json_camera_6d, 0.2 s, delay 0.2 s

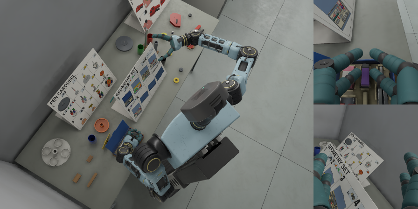R 5 -312 1363, -95 29 -11, -27 -96 -12, 112, tips 19 -66 131, 19 66 131, -19 66 131, -19 -66 131. L -130 180 1541, 26 -43 87, 86 52 1, 9, tips 19 13 131, 19 -12 131, -19 -15 131, -19 14 131. Base. Camera 1560, 9 -34 -93
{"right": {"position": [0.005, -0.312, 1.363], "rotation": [0.142, 0.079, -0.987, -0.273, -0.955, -0.116], "gripper": 0.112, "thumb": [0.019, -0.066, 0.131], "index": [0.019, 0.066, 0.131], "middle": [-0.019, 0.066, 0.131], "ring": [-0.019, -0.066, 0.131]}, "left": {"position": [-0.130, 0.180, 1.541], "rotation": [0.451, -0.739, -0.501, 0.855, 0.519, 0.005], "gripper": 0.009, "thumb": [0.019, 0.013, 0.131], "index": [0.019, -0.012, 0.131], "middle": [-0.019, -0.015, 0.131], "ring": [-0.019, 0.014, 0.131]}, "base": [0.000, 0.000, 0.000]}

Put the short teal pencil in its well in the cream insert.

{"right": {"position": [0.005, -0.312, 1.363], "rotation": [0.141, 0.080, -0.987, -0.273, -0.955, -0.116], "gripper": 0.112, "thumb": [0.019, -0.066, 0.131], "index": [0.019, 0.066, 0.131], "middle": [-0.019, 0.066, 0.131], "ring": [-0.019, -0.066, 0.131]}, "left": {"position": [-0.129, 0.178, 1.534], "rotation": [0.451, -0.739, -0.501, 0.855, 0.518, 0.005], "gripper": 0.016, "thumb": [0.019, 0.016, 0.131], "index": [0.019, -0.016, 0.131], "middle": [-0.019, -0.016, 0.131], "ring": [-0.019, 0.017, 0.131]}, "base": [0.000, 0.000, 0.000]}
